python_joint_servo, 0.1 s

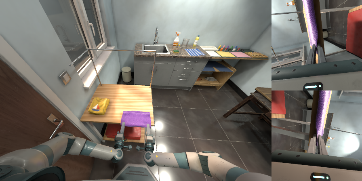R joints 22 23 -97 90 -57 -82 23, 497 -81 811, 97 0 -24, 24 0 97, 8. L joints 29 29 -106 93 -53 -86 30, 498 144 809, 97 0 -25, -25 0 -97, 8. Torso joints 901. Base. Head 4 45. Camera 135 6 1629, 70 5 -71, 7 -100 0
right.servo_j([0.388, 0.399, -1.689, 1.567, -0.993, -1.437, 0.400])
right.gripper.move(0.008)
left.servo_j([0.499, 0.506, -1.859, 1.623, -0.926, -1.497, 0.525])
left.gripper.move(0.008)
torso.move(0.901)
base.move(0.000, 0.000, 0.000)
head.move(0.071, 0.785)

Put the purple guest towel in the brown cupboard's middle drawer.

right.servo_j([0.392, 0.404, -1.686, 1.585, -0.979, -1.436, 0.385])
right.gripper.move(0.005)
left.servo_j([0.509, 0.508, -1.863, 1.640, -0.908, -1.501, 0.507])
left.gripper.move(0.006)
head.move(0.071, 0.787)
